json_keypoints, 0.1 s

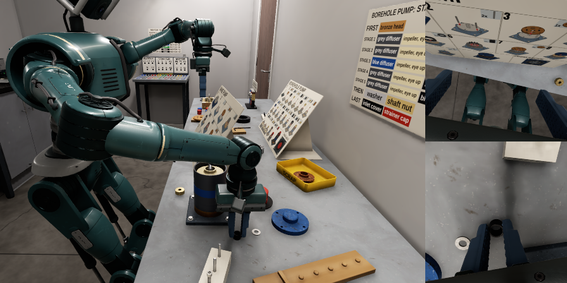R 498 -347 22, -1 0 -100, -100 -5 1, 18. L 404 101 280, 0 0 -100, 0 -100 0, 110. Base. Camera 425 -850 457, 2 93 -37, 100 -1 1
{"right": {"points": [499.5, -346.8, 142.1, 517.1, -346.2, 21.9, 479.0, -348.0, 22.3]}, "left": {"points": [404.3, 101.3, 400.4, 404.5, 36.3, 280.4, 404.3, 166.3, 280.4]}, "base": [0.0, 0.0, 0.000]}

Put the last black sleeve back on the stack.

{"right": {"points": [500.3, -346.2, 156.1, 515.5, -345.7, 35.9, 482.2, -347.3, 36.3]}, "base": [0.1, 0.0, 0.000]}
